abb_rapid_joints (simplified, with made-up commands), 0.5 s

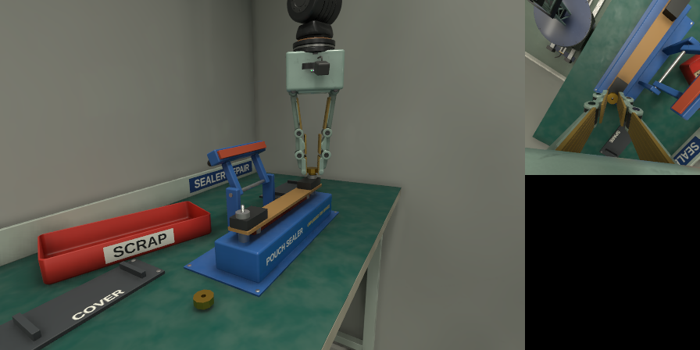R joints 17 37 121 0 22 47, 650 -188 129, 0 0 -100, 89 45 0, 24. Torso joints 166. Camera 404 424 257, 52 -82 -23, -85 -53 -3
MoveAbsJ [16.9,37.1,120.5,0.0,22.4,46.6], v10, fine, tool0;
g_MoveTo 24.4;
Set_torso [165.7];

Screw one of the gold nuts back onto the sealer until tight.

MoveAbsJ [16.9,37.1,120.6,0.1,22.4,94.1], v10, fine, tool0;
g_MoveTo 0.0;
